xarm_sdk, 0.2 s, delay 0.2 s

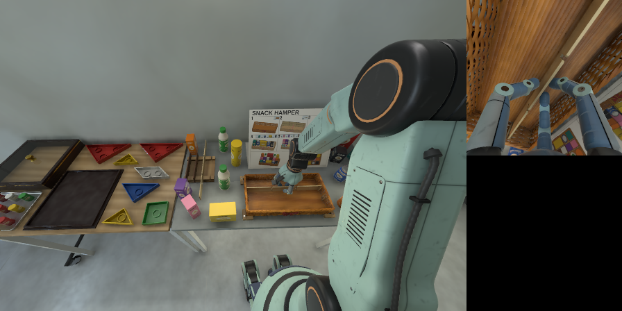R 350 -80 843, -3 0 -100, 99 -11 -3, 19, tips 0 -18 147, 15 9 146, -14 9 146. Base. Camera 49 200 1490, 62 -9 -78, -14 -99 0
arm.set_servo_cartesian([349.8, -79.5, 842.9, -178.2, -0.1, 83.9])
arm.set_gripper_position(111)
arm.move_thumb(0.0, -17.8, 146.8)
arm.move_index(14.7, 8.6, 146.5)
arm.move_middle(-14.3, 9.0, 146.2)
base.move(0.0, 0.0, 0.0)

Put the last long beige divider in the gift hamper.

arm.set_servo_cartesian([362.3, -53.9, 882.8, -178.3, -0.1, 90.0])
arm.set_gripper_position(113)
arm.move_thumb(0.0, -17.7, 146.8)
arm.move_index(15.3, 8.7, 146.7)
arm.move_middle(-15.0, 9.0, 146.2)
base.move(-0.2, -0.1, 0.0)
